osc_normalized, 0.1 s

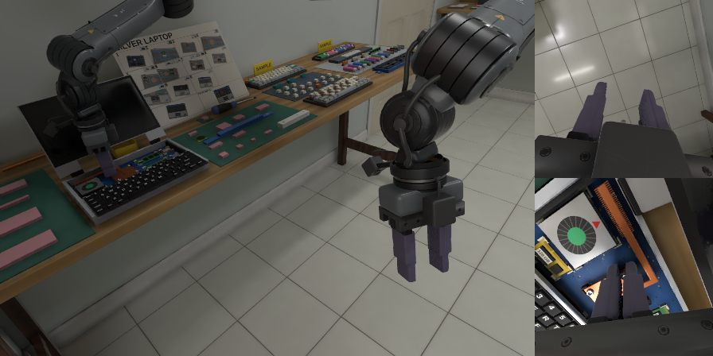R 623 -415 24, 1 0 -100, -57 -82 0, 8. L 646 333 68, 21 22 -95, 72 -69 0, 41. Base. Camera 1020 337 446, -69 -47 -55, -51 86 -8

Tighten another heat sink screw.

[-0.001, -0.003, 0.000, 0.005, 0.004, -0.318, 1.00, 0.000, 0.000, 0.000, 0.000, 0.000, 0.000, 0.13, 0.000, 0.000, 0.000]
